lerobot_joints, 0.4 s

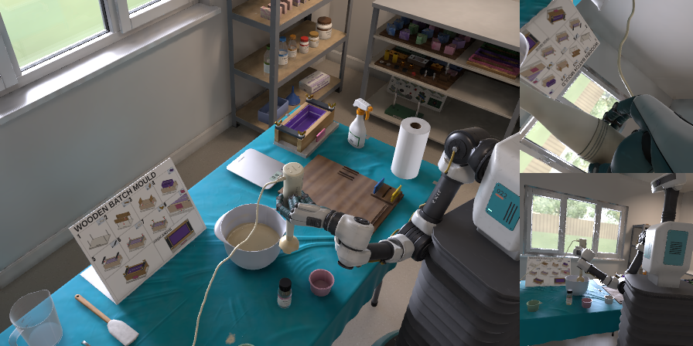R joints 16 -1 104 -78 -69 -32, 434 -407 389, -22 -98 0, 98 -22 0, 44, tips 15 16 124, 24 75 125, 7 75 125, -10 43 56, -22 42 51. Torso joints 407. Base. Camera 1082 430 1434, -40 -62 -67, -84 54 0
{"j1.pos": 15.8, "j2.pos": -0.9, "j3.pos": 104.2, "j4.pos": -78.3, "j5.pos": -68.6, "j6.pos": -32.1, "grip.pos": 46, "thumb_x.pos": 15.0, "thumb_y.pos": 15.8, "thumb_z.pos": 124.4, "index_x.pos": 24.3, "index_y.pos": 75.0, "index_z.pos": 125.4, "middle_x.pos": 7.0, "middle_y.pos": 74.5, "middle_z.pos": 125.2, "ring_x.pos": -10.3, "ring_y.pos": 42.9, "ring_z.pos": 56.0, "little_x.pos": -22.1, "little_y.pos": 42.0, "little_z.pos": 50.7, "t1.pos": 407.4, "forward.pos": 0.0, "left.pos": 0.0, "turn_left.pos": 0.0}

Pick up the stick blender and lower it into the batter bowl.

{"j1.pos": 15.6, "j2.pos": -1.0, "j3.pos": 104.9, "j4.pos": -78.4, "j5.pos": -68.7, "j6.pos": -32.4, "grip.pos": 30, "thumb_x.pos": 15.4, "thumb_y.pos": 52.7, "thumb_z.pos": 113.5, "index_x.pos": 21.7, "index_y.pos": 55.8, "index_z.pos": 120.8, "middle_x.pos": 5.4, "middle_y.pos": 55.6, "middle_z.pos": 119.0, "ring_x.pos": -10.6, "ring_y.pos": 42.4, "ring_z.pos": 55.8, "little_x.pos": -21.6, "little_y.pos": 41.6, "little_z.pos": 51.1, "t1.pos": 407.5, "forward.pos": 1.2, "left.pos": 0.0, "turn_left.pos": 0.0}
